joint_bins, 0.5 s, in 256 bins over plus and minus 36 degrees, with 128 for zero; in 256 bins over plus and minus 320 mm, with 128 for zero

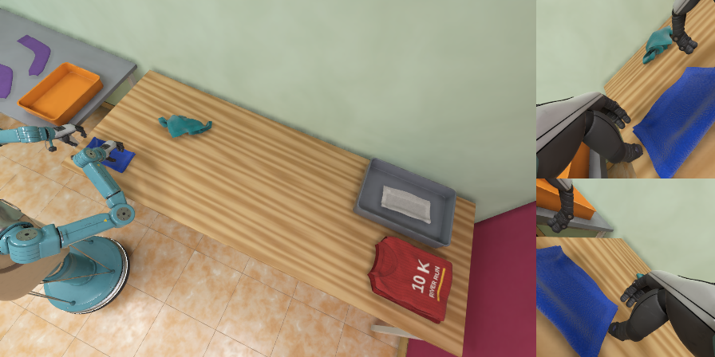R joints 66 28 -51 111 29 -90 48, 581 -109 92, 11 2 -99, 98 15 11, 42, tips 15 19 125, 21 75 125, 4 75 126. L joints 72 31 -61 114 31 -90 60, 568 107 92, 11 -1 -99, -99 9 -11, 42, tips 15 -18 125, 21 -75 125, 4 -75 126. Torso joints 211. Base. Camera 232 -999 1296, 43 12 -90, 42 -90 8

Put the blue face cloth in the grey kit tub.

119 135 127 155 120 117 139 110 128 128 128 128 128 128 128 128 128 121 134 126 155 120 117 140 111 128 128 128 128 128 128 128 128 128 128 128 128 128
